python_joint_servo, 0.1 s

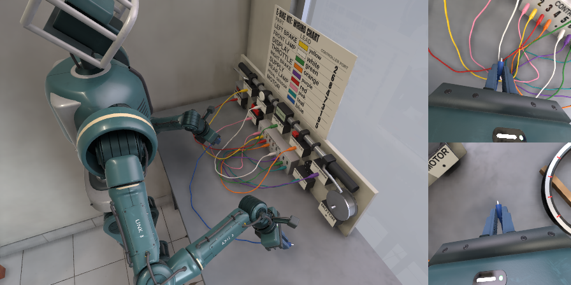R joints -6 51 -3 112 26 -71 48, 439 -440 75, 49 -24 -84, -44 -90 0, 12. L joints 10 1 -46 113 -24 -103 58, 406 53 85, 54 19 -82, 34 -94 1, 12. Torso joints 507. Base. Camera 90 -741 908, 26 67 -70, 93 -36 0
right.servo_j([-0.113, 0.898, -0.054, 1.946, 0.461, -1.247, 0.831])
right.gripper.move(0.012)
left.servo_j([0.171, 0.020, -0.806, 1.974, -0.423, -1.793, 1.014])
left.gripper.move(0.012)
torso.move(0.507)
base.move(0.000, 0.000, 0.000)

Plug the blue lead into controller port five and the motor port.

right.servo_j([0.033, 0.904, -0.142, 1.801, 0.563, -1.158, 0.644])
right.gripper.move(0.000)
left.servo_j([0.246, 0.004, -0.753, 1.866, -0.273, -1.615, 0.935])
left.gripper.move(0.000)
